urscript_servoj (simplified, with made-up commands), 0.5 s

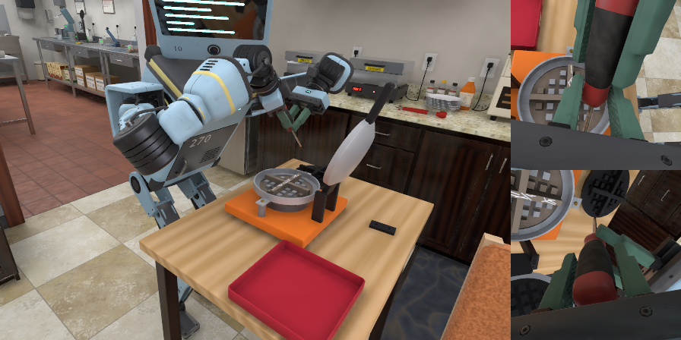R joints 126 35 -60 116 104 -76 49, 433 -22 286, 12 65 -75, -63 64 45, 39. L joints 139 38 -86 109 -48 56 -33, 436 1 261, -13 -74 -66, -99 17 0, 27. Torso joints 327. Base. Camera 877 -756 520, -54 73 -42, 79 61 5
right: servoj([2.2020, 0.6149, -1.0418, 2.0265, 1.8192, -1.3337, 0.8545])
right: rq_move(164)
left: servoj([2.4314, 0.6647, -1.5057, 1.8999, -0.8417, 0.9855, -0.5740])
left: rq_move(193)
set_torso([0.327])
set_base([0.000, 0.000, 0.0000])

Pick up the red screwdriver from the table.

right: servoj([2.1949, 0.6137, -1.0333, 2.0268, 1.8177, -1.3388, 0.7723])
right: rq_move(254)
left: servoj([2.4322, 0.6644, -1.5049, 1.8992, -0.8410, 0.9859, -0.5738])
left: rq_move(255)
set_base([0.000, 0.000, 0.0001])
